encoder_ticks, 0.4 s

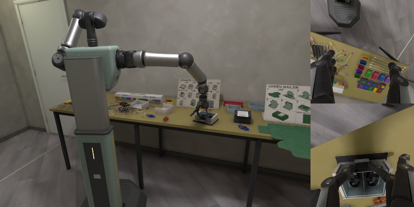R joints 86 99 -124 76 -47 9 13, 265 -736 55, 10 -3 -99, 52 85 2, 31, tips 0 -26 145, 23 92 138, 0 22 147, -23 92 138. L joints 153 -17 146 132 32 29 81, 403 328 337, 0 1 -100, 0 100 1, 126, tips 0 76 145, 23 -74 147, 0 -74 147, -23 -74 147. Torso joints 826. Base. Camera -1153 -531 659, 94 11 -32, 11 -99 -4
3031,3171,638,2917,1512,2147,2195,31,0,-26,145,23,92,138,0,22,147,-23,92,138,3790,1858,3707,3548,2412,2372,2966,126,0,76,145,23,-74,147,0,-74,147,-23,-74,147,826,0,0,2048

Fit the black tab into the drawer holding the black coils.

3030,3169,633,2917,1519,2148,2198,16,0,-24,144,23,97,134,0,18,145,-23,93,137,3790,1858,3707,3547,2412,2372,2966,126,0,76,145,23,-74,147,0,-74,147,-23,-74,147,826,0,0,2048
